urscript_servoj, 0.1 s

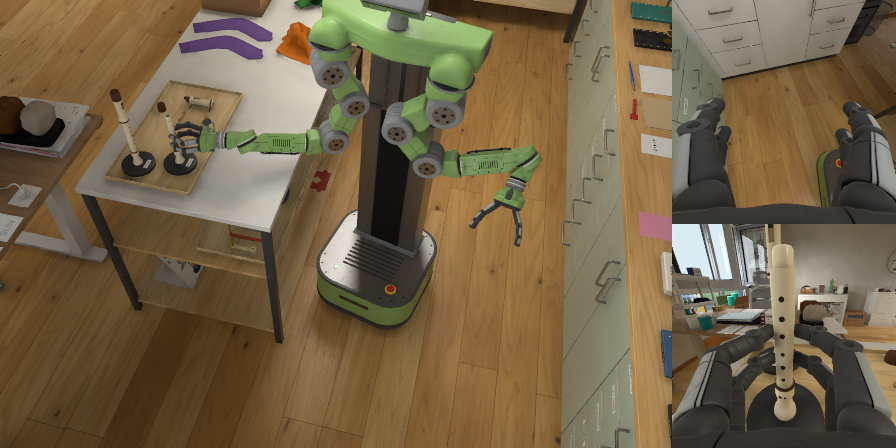R joints 50 -29 39 93 -50 -22 149, 371 -647 139, 42 -91 3, -91 -42 0, 17, tips 19 -16 145, 18 17 145, -18 16 144, -18 -16 146. L joints 104 -51 79 83 118 -152 68, 204 463 80, 77 -1 -64, -4 -100 -3, 126, tips 18 74 147, 18 -74 147, -18 -74 147, -18 74 147. Torso joints 641. Base. Camera 1514 566 1607, -56 -29 -78, -46 89 1
servoj([0.8736, -0.5019, 0.6773, 1.6161, -0.8696, -0.3786, 2.5938]) # right
rq_move(220) # right
set_thumb([0.019, -0.016, 0.145]) # right
set_index([0.018, 0.017, 0.145]) # right
set_middle([-0.018, 0.016, 0.144]) # right
set_ring([-0.018, -0.016, 0.146]) # right
servoj([1.8219, -0.8953, 1.3757, 1.4445, 2.0577, -2.6544, 1.1851]) # left
rq_move(0) # left
set_thumb([0.018, 0.074, 0.147]) # left
set_index([0.018, -0.074, 0.147]) # left
set_middle([-0.018, -0.074, 0.147]) # left
set_ring([-0.018, 0.074, 0.147]) # left
set_torso([0.641])
set_base([0.000, 0.000, 0.0000])

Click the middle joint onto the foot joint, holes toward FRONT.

servoj([0.8720, -0.4973, 0.6698, 1.6152, -0.8775, -0.3787, 2.6006]) # right
rq_move(219) # right
set_thumb([0.019, -0.017, 0.144]) # right
set_index([0.018, 0.018, 0.145]) # right
set_middle([-0.018, 0.017, 0.144]) # right
set_ring([-0.018, -0.016, 0.145]) # right
servoj([1.8216, -0.8964, 1.3760, 1.4458, 2.0575, -2.6543, 1.1853]) # left
set_base([0.000, 0.000, -0.0001])
